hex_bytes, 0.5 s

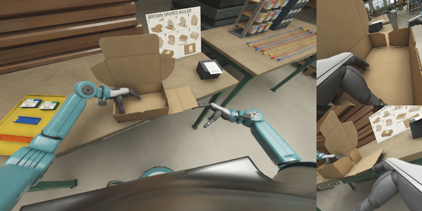R 217 488 267, -89 35 -29, -31 0 95, 96, tips 15 -12 123, 21 106 124, 4 106 126. L -146 473 328, 37 91 -18, -58 7 -81, 96, tips 17 14 122, 21 -106 124, 4 -106 126. Base. Head -10 56. Camera 1311, 0 83 56, 100 0 0

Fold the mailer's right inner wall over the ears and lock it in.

A398707897CF76C81B000800800800800800800800800800800800800800800800103800800800800800800800800800800800800800800
